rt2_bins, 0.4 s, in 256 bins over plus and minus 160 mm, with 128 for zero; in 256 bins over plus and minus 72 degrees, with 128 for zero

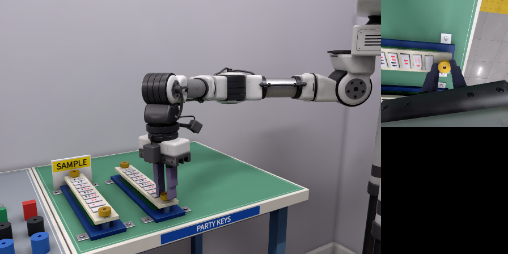R 583 532 877, -3 -1 -100, -95 30 2, 24. Base. Camera 239 1177 1186, 39 -89 -22, -92 -40 -1

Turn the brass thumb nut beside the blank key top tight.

0 128 128 128 127 126 43 255 128 128 128
